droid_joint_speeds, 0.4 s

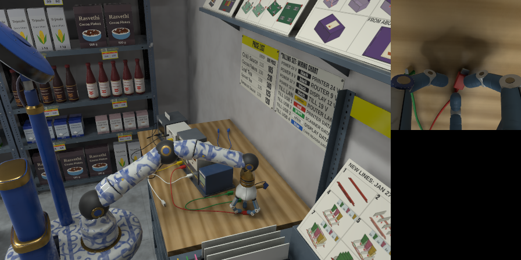R joints -5 59 -46 56 39 79 93, 642 -155 860, -1 1 -100, -59 -81 0, 27, tips 0 -22 133, 19 11 132, -19 11 133. Torso joints 439. Base. Camera 32 -994 1790, 37 81 -46, 91 -43 -2

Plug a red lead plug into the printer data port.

[-0.05, -0.09, 0.04, 0.19, -0.06, -0.17, -0.34, 0.81, 0.000, 0.000, 0.000, 0.000, 0.000, 0.000, 0.000, 0.000, 0.000, 0.000, 0.000, 0.000, 0.000]
